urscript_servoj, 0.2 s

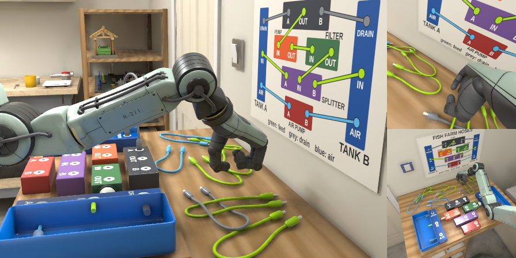R joints 12 33 81 24 -82 -12, 755 -27 55, -5 25 -97, 99 15 -1, 6, tips 22 38 129, 24 75 131, 8 53 89, -13 48 80. Torso joints 699. Base. Camera 480 -835 371, 22 94 -25, 97 -23 0
servoj([0.2124, 0.5722, 1.4055, 0.4194, -1.4357, -0.2118])
rq_move(241)
set_thumb([0.022, 0.038, 0.129])
set_index([0.024, 0.075, 0.131])
set_middle([0.008, 0.053, 0.089])
set_ring([-0.013, 0.048, 0.080])
set_torso([0.699])
set_base([0.000, 0.000, 0.0000])

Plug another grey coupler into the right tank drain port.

servoj([0.3088, 0.5743, 1.3671, 0.4780, -1.4140, -0.2061])
rq_move(242)
set_index([0.023, 0.074, 0.131])
set_middle([0.007, 0.052, 0.089])
set_base([0.000, 0.000, -0.0001])
